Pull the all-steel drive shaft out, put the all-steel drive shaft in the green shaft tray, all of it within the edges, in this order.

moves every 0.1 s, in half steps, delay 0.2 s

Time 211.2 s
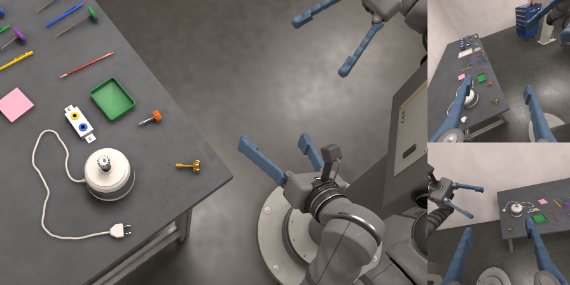C569 R563712380432550446439502579124e591730479 L541723336463550578591535521124e555758236

hold
R491506497
R477516492500502500500
R451534484500504500500
R427552475500508500500
R407566470500510500500
R394574466500512500492
R390578465501512501500
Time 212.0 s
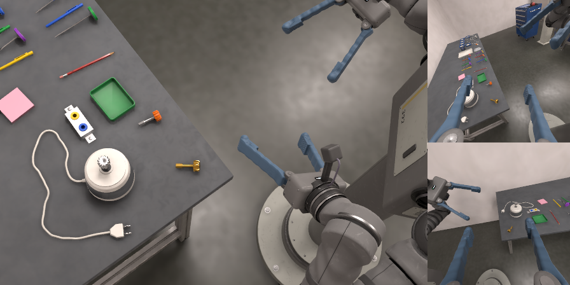C569 R553719377431550448441502581124e589735477 L541723336463550578591535521124e555758236

R389580464501512501487
R389580464501512501500
R387582462500512500485
R386582464500512500500
R386582464501512501486e470544456
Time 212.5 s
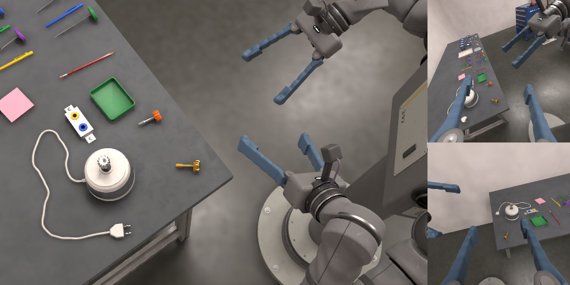C569 R530735369427551454448502585090e583745470 L541723336463550578591535521124e555758236

R386580464501512501500e472532457
R386580464501512501485e472516460
R387580462500512500500e470506458
R386580464501512501493e469490460
R386578464500512503500e468474459
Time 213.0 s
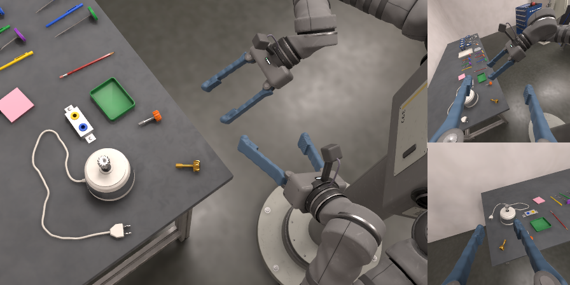C569 R507751362424552461455501589062e577751461 L541723336463550578591535521124e555758236

R386578464500512503500e465462456
R386578467499512501500e462462447
R387578465500512500500e461468436
R387576465500512500500e461482428
R391574466501512501500e462494420
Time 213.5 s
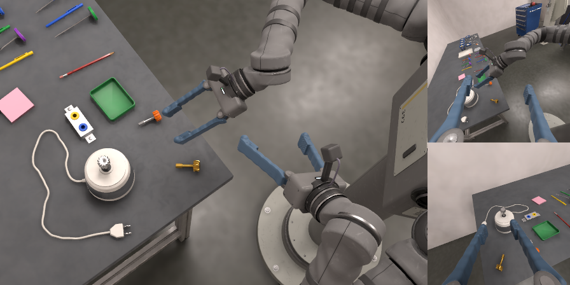C569 R485767354421551467462501593056e569745452 L541723336463550578591535521124e555758236

R400564469501510501500e468506420
R413556473501510501500e474516426
R431544479e481518438
R449534485500506500500
R467520491
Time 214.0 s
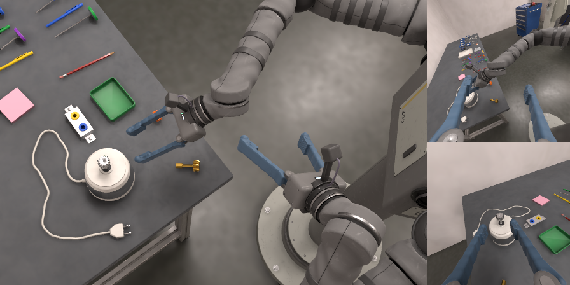C569 R467779349419552473468500595056e563746436 L541723336463550578591535521124e555758236

hold
hold
hold
R497502500
R484510496499500501500
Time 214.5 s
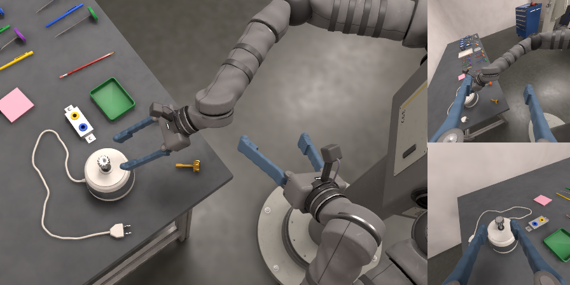C569 R461782347418552475470500595056e562747432 L541723336463550578591535521124e555758236

R469520492
R450532486
R439538481
R441536483
R453530486500500500460
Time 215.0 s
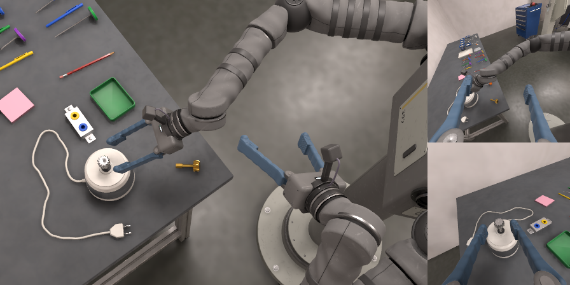C569 R455787345418551474470500595056e561750426 L541723336463550578591535521124e555758236

R471518492499502501460
R486508495499500501460
R493504499
R499502499500500500460
R499500499500500500490
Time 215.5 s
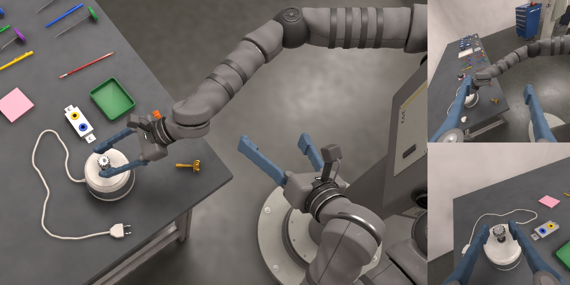C569 R448791343418551474470501595029e561752420 L541723336463550578591535521124e555758236

R499500499500500500490
R500500500500500500490
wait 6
R500494500
R500484500
R500470500
R500458500
R500454500
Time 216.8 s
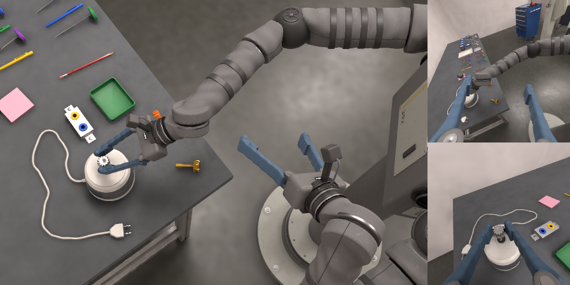C569 R448790343418551474470500596028e560751420 L541723336463550578591535521124e555758236

R500458500
R500472500
R500484500
hold
hold
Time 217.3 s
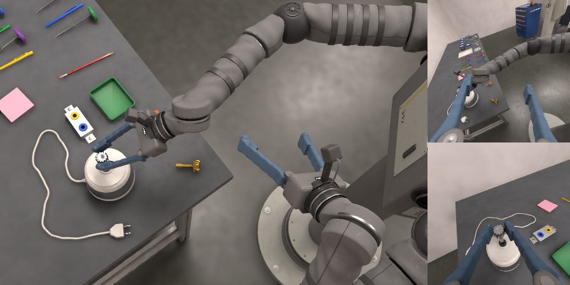C569 R448782343418551474470500595028e560747420 L541723336463550578591535521124e555758236

hold
R501498517500506500500e499482510
R503496538500514497500e498464520
R505496576501528496500e500440533
R507498603500538494500e500422538
R509506624500546492500e502412535
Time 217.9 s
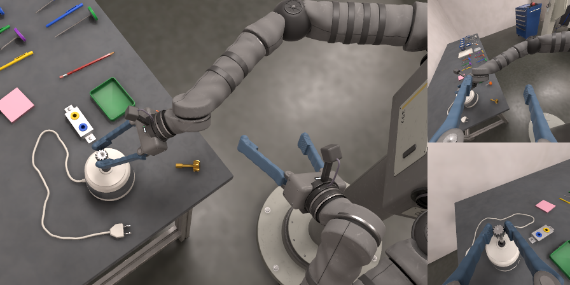C569 R449781347417551478474501597028e560743423 L541723336463550578591535521124e555758236

R510514636500548492500e504408525
R511524640500550489500e506416514
R510532641500552489500e504440507
R511542637500552489500e503470503
R511550628501552490500e500484492
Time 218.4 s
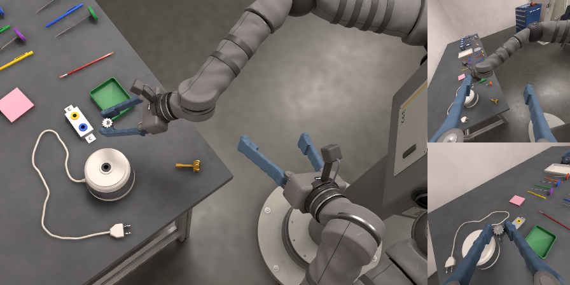C569 R450784371417555503505502600028e560727429 L541723336463550578591535521124e555758236

R511558614500548492500e497498483
R510560594501544493500
R508554571500534494500
R506544547501524496500
R504526525500514497500
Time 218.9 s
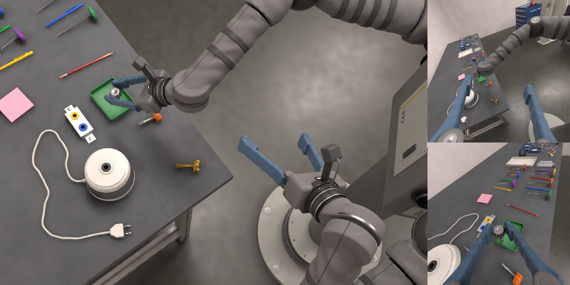C569 R452794395426560529537501593028e560727427 L541723336463550578591535521124e555758236

R502514510
hold
hold
hold
R500508500498500496500
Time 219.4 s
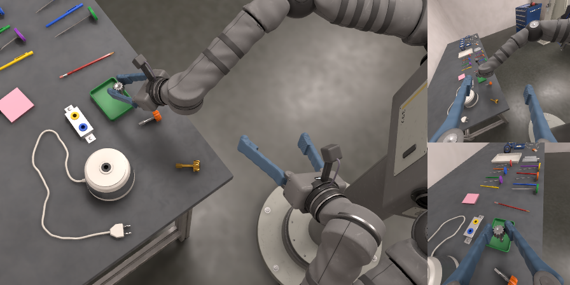C569 R453799400430562536545500589028e560729425 L541723336463550578591535521124e555758236

R497520500495500490500
R496532502491500483500
R493540502489500479500
R496540502489500479500
R499538499490500482500
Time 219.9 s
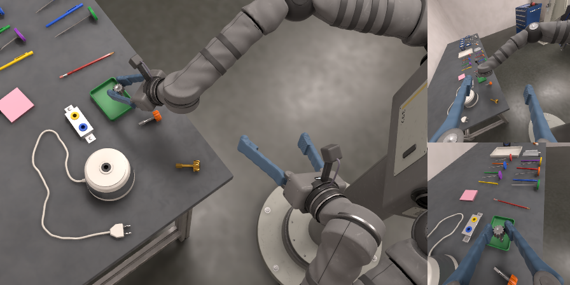C569 R452803400435568533545500589028e559732424 L541723336463550578591535521124e555758236

R500532500491500486500
R499530501494500489500
R490524505
R483520509
R475520512
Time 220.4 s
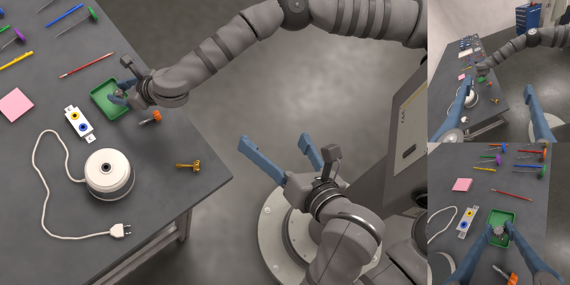C569 R452810400442576530546500589028e559737421 L541723336463550578591535521124e555758236

R471520516
R471528516
R472534515
R476538511
R479538508
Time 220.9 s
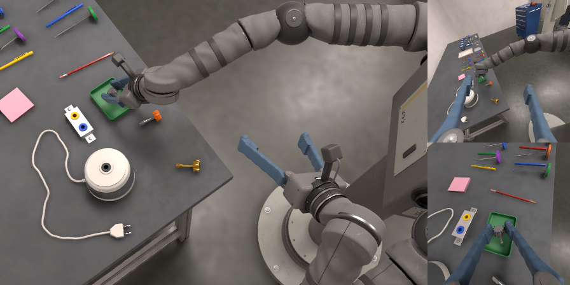C569 R446815403443577529545500589028e559743414 L541723336463550578591535521124e555758236

R485534505
R489528506500500500518
R494518503
hold
hold
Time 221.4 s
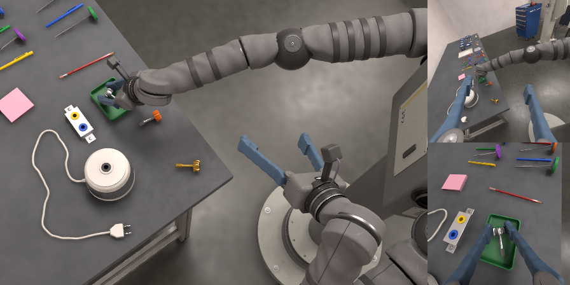C569 R443821404443577529545500589029e560752402 L541723336463550578591535521124e555758236

hold
hold
hold
hold
R501490499
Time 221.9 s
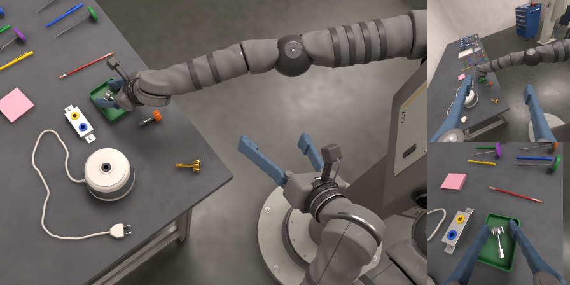C569 R443821404443577529545500589046e560752400 L541723336463550578591535521124e555758236

R507478496
R515456492501500501500
R525440488503500503500
R539422482503500506500
R549412477503500508500
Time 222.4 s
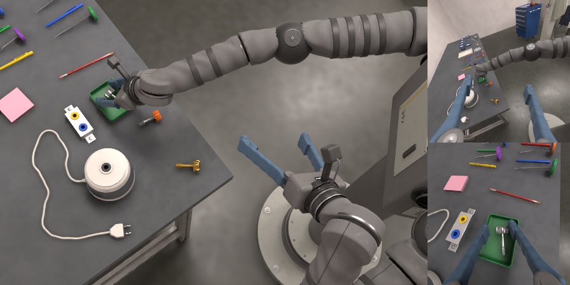C569 R445816403442576530545500589046e559746411 L541723336463550578591535521124e555758236

R556408476503500508500
R556412476504500507500
R546428477503500506500
R536446482
R521470489501500501500
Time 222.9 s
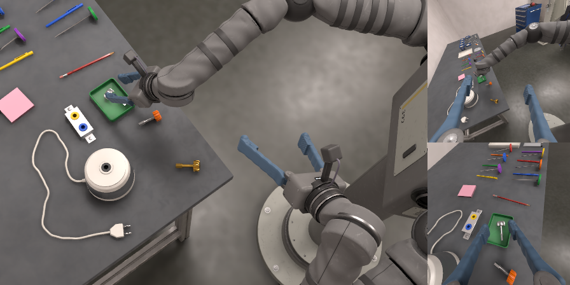C569 R455798398437571532545500589046e560728425 L541723336463550578591535521124e555758236

hold
hold
R500498500
hold
hold
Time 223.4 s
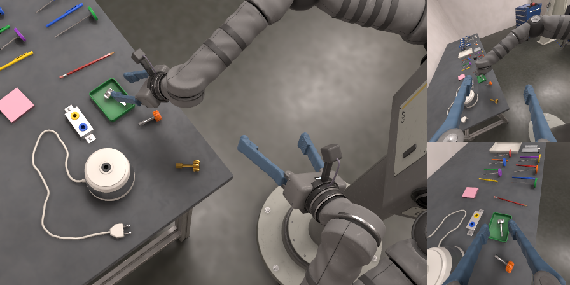C569 R457795397437571532545500589046e560724427 L541723336463550578591535521124e555758236

hold
hold
hold
hold
hold
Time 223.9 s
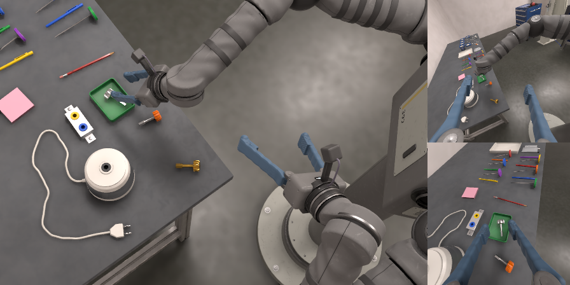C569 R457795397437571532545500589046e560724427 L541723336463550578591535521124e555758236

done
